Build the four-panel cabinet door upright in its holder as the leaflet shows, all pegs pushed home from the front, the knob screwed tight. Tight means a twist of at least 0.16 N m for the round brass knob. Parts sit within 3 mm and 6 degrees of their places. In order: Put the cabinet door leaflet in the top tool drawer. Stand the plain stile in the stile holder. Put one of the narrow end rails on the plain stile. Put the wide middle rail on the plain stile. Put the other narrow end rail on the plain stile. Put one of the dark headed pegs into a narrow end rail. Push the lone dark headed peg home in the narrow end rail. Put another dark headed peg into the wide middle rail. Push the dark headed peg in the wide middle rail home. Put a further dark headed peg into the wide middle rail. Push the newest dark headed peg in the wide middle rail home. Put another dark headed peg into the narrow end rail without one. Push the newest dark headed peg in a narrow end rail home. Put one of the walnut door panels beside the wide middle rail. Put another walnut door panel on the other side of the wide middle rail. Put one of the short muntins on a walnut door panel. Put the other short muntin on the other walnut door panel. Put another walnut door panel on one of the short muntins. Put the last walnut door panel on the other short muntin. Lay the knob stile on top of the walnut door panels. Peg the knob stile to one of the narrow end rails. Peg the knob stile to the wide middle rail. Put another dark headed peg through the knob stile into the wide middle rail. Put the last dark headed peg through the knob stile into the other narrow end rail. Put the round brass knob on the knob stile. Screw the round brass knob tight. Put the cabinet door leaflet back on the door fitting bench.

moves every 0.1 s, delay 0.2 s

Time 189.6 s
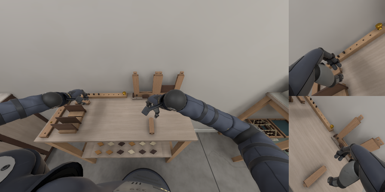C548 R511613326500600500458500591056t515511625i523582626m506582625r490540566l478539559e595593284 L395625355500598519501519402017t515469624i524437626m506437625r490460566l478461559e362550255 E512547

L466503495501499500500
L483501498
L495500499
hold
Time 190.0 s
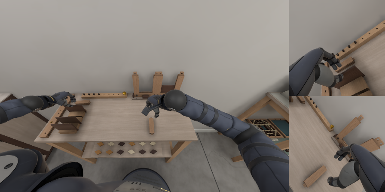C548 R511613326500600500458500591056t515511625i523582626m506582625r490540566l478539559e595593284 L380627352500598520502520402017t515469624i524437626m506437625r490460566l478461559e362547251 E512547

hold
L501510500500501500500
R500500500 L501521500
L501523501
L501520501
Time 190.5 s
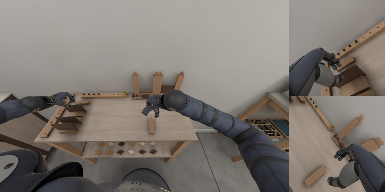C548 R511613326500600500458500591056t515511625i523582626m506582625r490540566l478539559e594593284 L379628352500598520501520402017t515469624i524437626m506437625r490460566l478461559e362547251 E512547

L500512500
hold
hold
hold
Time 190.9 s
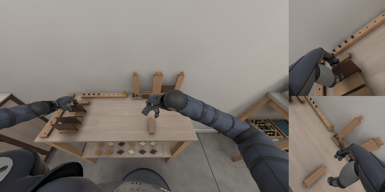C548 R511613326500600500458500591056t515511625i523582626m506582625r490540566l478539559e595593284 L380637352500598520501520402017t515469624i524437626m506437625r490460566l478461559e362551254 E512547

Lt500496500i500505500m500504500
Lt500495500i500506500m500505500
Lt500495500i500506500m500505500
Lt500495500i500506500m500505500
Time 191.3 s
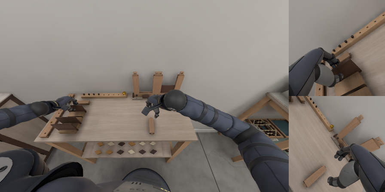C548 R511613326500600500458500591056t515511625i523582626m506582625r490540566l478539559e595593284 L379637352500598520501520402013t515467625i524439626m506439625r490460566l478461559e362551254 E512547

Lt500495500i500506500m500505500
Lt500495500i500506500m500505500
Lt500498499i500503499m500501500
Lt500493497i499504497m500502498r500500499l501500499
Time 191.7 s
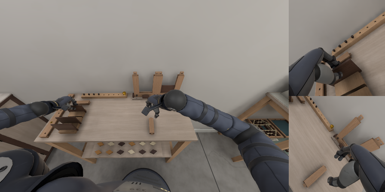C548 R511613326500600500458500591056t515511625i523582626m506582625r490540566l478539559e594593284 L379637352500598520501520402003t515463625i524445626m506445626r490460566l478461559e362551254 E512547

L500499500t501490496i498505497m500502498r500500497l501500497
L500492500t501489497m500504499
L503482500i499506499m500504499r500500497l501500497
L515475504501500500500i499507498r500500497l501500498
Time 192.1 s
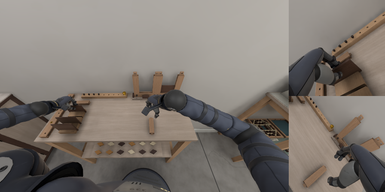C548 R511613326500600500458500591056t515511625i523582626m506582625r490540566l478539559e595593284 L379636352500598520501520402002t515462624i524446626m507445625r490460564l479461558e362551254 E512547

L530471508502500501500
L543471512503500501500m499505498r500500497l500500498
L550472514503500500500
L553473515503501500500
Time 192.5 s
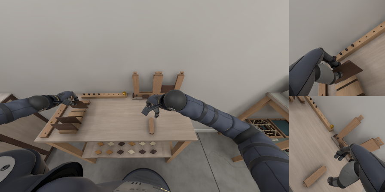C548 R511613326500600500458500591056t515511625i523582626m506582625r490540566l478539559e595593284 L388625355499598522501522402002t515463625i524447626m507445626r490460561l479461555e362549253 E512547

L553472515503501500500i499504498r500499498l500499499
L552471515503500500500
L552472514503500500500
L553472514503500500500t502490497i498505499r499499499l500499499
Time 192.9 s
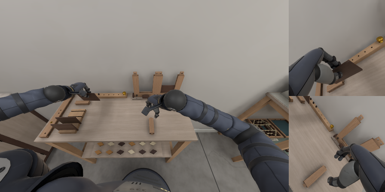C548 R511613326500600500458500591056t515511625i523582626m506582625r490540566l478539559e595593284 L411613361499597526500526403002t515463625i525447626m506445626r490460559l479460553e363552261 E512547

L553471515503500500500
L553471515503501500500
L553472515503501500500e523502549
L553472515503500500500
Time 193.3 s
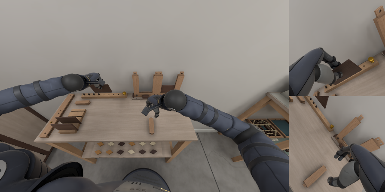C548 R511613326500600500458500591056t515511625i523582626m506582625r490540566l478539559e594593284 L434600367500595531500531405002t515463625i524446626m506446626r490458558l478459552e368557279 E512547

L553471514503500500500
L553472514503500500500
L553473514503500500500
L553474515504500500500
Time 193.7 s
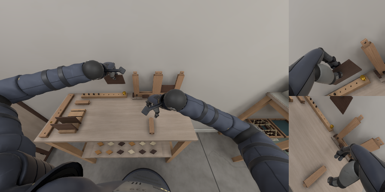C548 R511612326500600500458500591056t515511625i523582626m506582625r490540566l478539559e594593284 L458587374500594535500535406002t515463625i524446626m506446626r490458558l478459552e380557300 E512547

L554476515504501500500e546490536
L555477515504501500500e549488531
L555480514505500500500e551489527
L552487513505500500500
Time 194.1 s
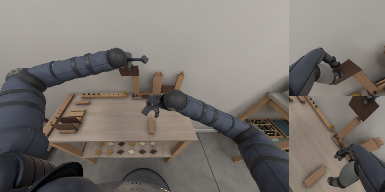C548 R511613326500600500458500591056t515511625i523582626m506582625r490540566l478539559e594593284 L482577380500592539499539408002t515463625i524446626m506446626r490458558l478459552e400554318 E512547

L546493512505500500500
L531503508504501500500
L516510504503501500500
L504509501502500499500
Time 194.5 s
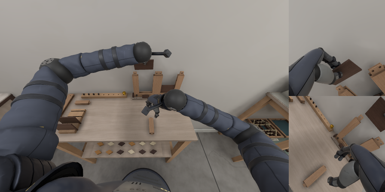C548 R511612326500600500458500591056t515511625i523582626m506582625r490540566l478539559e594593284 L503572386500589545499545411002t515463625i524446626m506446626r490458558l478459552e421551327 E512547

hold
L500500500
hold
hold
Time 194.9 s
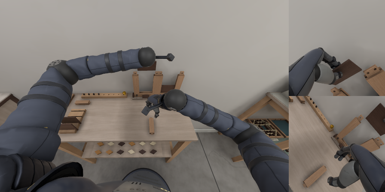C548 R511612326500600500458500591056t515511625i523582626m506582625r490540566l478539559e595593284 L506574387500588547500547412002t515463625i524446626m506446626r490458558l478459552e425553328 E512547

L500500500497499502500
L500500501495498503500
L501500502495498503500
L501502501495498502500
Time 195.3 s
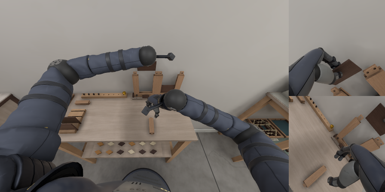C548 R511612326500600500458500591056t515511625i523582626m506582625r490540566l478539559e594593284 L505575387498590544500544410002t515463625i524446626m506446626r490458558l478459552e426553328 E512547

L500505500
L500509500
L500513500e500503500
L500514500
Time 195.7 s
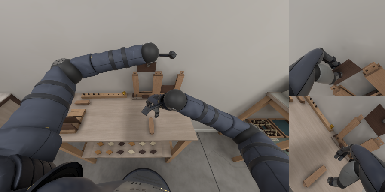C548 R511612326500600500458500591056t515511625i523582626m506582625r490540566l478539559e594593284 L506576387495592539501540408002t515463625i524446626m506446626r490458558l478459552e429552329 E512547

L500509500
hold
hold
L500499499
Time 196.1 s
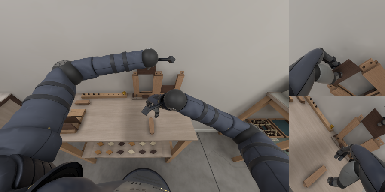C548 R511612326500600500458500591056t515511625i523582626m506582625r490540566l478539559e594593284 L506581387495592540501540408002t515463625i524446626m506446626r490458558l478459552e428554329 E512547

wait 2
L499500500
L499501500499499501500
L499503499
L500503499
hold
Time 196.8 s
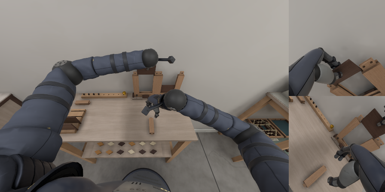C548 R511612326500600500458500591056t515511625i523582626m506582625r490540566l478539559e594593284 L505581387494592539501539408002t515463625i524446626m506446626r490458558l478459552e429554329 E512547

L500501499
hold
L500500499498500500500
L499499503493500500500
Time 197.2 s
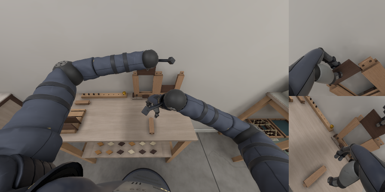C548 R511612326500600500458500591056t515511625i523582626m506582625r490540566l478539559e594593284 L505582387494592539501539408002t515463625i524446626m506446626r490458558l478459552e429554329 E512547

L499498507489500500500
L501498509487500499500
L502499509488500499500
L500500508490500500500
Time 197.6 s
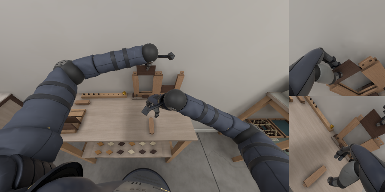C548 R511612326500600500458500591056t515511625i523582626m506582625r490540566l478539559e594593284 L505582388494596527501528404002t515463625i524446626m506446626r490458558l478459552e430553329 E512547

L498501506492500500500
L499502505494500500500
L500503503496500500500
L501502502
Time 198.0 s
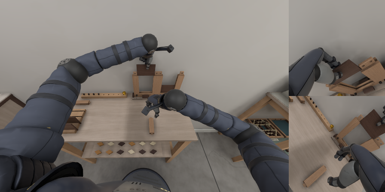C548 R511612326500600500458500591056t515511625i523582626m506582625r490540566l478539559e594593284 L505583391494599512501512401002t515463625i524446626m506446626r490458558l478459552e434552330 E512547

hold
hold
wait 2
L499512500
L499524500e495509499
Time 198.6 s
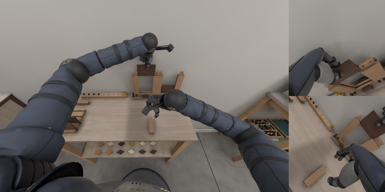C548 R511612326500600500458500591056t515511625i523582626m506582625r490540566l478539559e594593284 L505583392494599511501511401002t515463625i524446626m506446626r490458558l478459552e435552330 E512547

L500531500
L500533500500501500500
L500535499499501500500
L500534499
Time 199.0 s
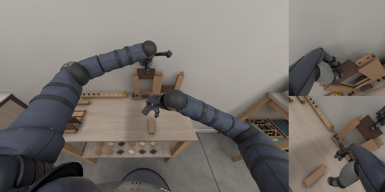C548 R511613326500600500458500591056t515511625i523582626m506582625r490540566l478539559e594593284 L505592392494599511502511401002t515463625i524446626m506446626r490458558l478459552e434556330 E512547

L500534499
L500534499e499514498
L500533500500501499500e499513498
L500532500e501515498
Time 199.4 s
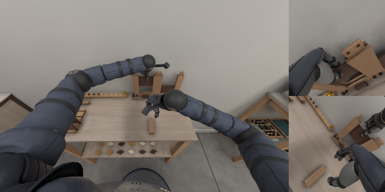C548 R511613326500600500458500591056t515511625i523582626m506582625r490540566l478539559e594593284 L505608391494599510501510400002t515463625i524446626m506446626r490458558l478459552e433565329 E512547

L499528500e501513498
L500521499
L500515499
L500511500
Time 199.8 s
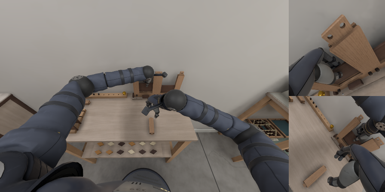C548 R511613326500600500458500591056t515511625i523582626m506582625r490540566l478539559e594593284 L505622392495599510500510400002t515463625i524446626m506446626r490458558l478459552e433570328 E512547

L500506500
hold
hold
Rt500508500i500492500m500491500 Lt501495499i499503499m500502499
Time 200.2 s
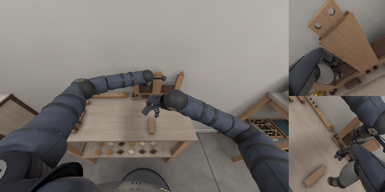C548 R511612326500600500458500591056t515511625i523582626m506582625r490540566l478539559e594593284 L505626392495599510500510400002t515463625i524446626m506446626r490458558l478459552e434573328 E512547

Rt500503500i500499500m500498500 Lt500501500i500501500m500501500
Rt501514498i500493499m500493498r500501498l501500499 Lt500502500i500498500m500498500
Rt500504500i500495500m500495500r500500501l501500500 Lt500503500i500497500m500497500
Rt500504500m500495500r500500501 Lt500503500i500493501m500496500
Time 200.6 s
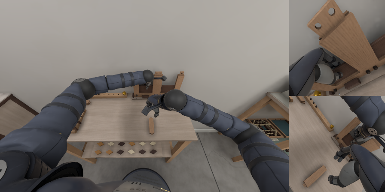C548 R511612326500600500458500591045t515518624i523578625m506577625r490540565l479539559e594593284 L505627392495599510500510400004t515465625i524446627m506445626r490458558l478459552e434573328 E512547

Rt499498500i500499500m500500501 Lt500506500i500491500m500493500r500500502l500500502
Rt500513498i500494499m500495499r500500498l500500499 Lt500503499i500494499r501502503
Rt500501500i500498500m500499500r499500500l500499500 Li500498498r500501506l501503503
Rt500507499i500495499m500496499r500500499l500500499 Li500500499m500499500l501502503
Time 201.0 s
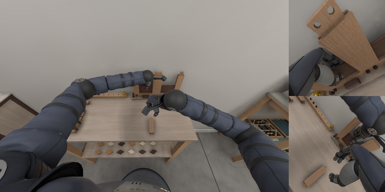C548 R511612326500600500458500591037t515521624i523573625m506573625r490540566l479539559e594593284 L505627391495599510500510400015t515469625i524438627m506439626r490459559l478459553e434573328 E512547

Rt500495501i500502501m500501501r500500501l500500501 Lt500499500r500500504l501501503
Ri500502500
Lr500500502l500500502
L500493499l500500502
